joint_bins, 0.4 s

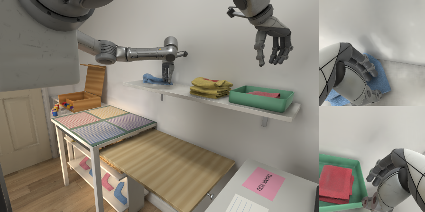R joints 103 84 -102 106 -118 62 -94, 651 -387 1277, 18 0 -98, 85 -51 16, 32, tips 15 27 134, 25 75 135, 7 75 135, -12 76 131. L joints 65 26 -56 71 29 -99 97, 800 178 1126, 0 0 -100, -64 -77 0, 28, tips 15 -29 134, 25 -73 136, 6 -73 136, -12 -73 132. Torso joints 918. Base. Camera -69 -563 1299, 70 66 -29, 69 -72 2

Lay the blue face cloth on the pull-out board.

126 144 128 138 130 107 97 82 128 128 128 128 128 128 128 128 128 128 128 128 127 127 127 125 127 131 128 68 128 128 128 128 128 128 128 128 128 128 128 128 128 128 128 128
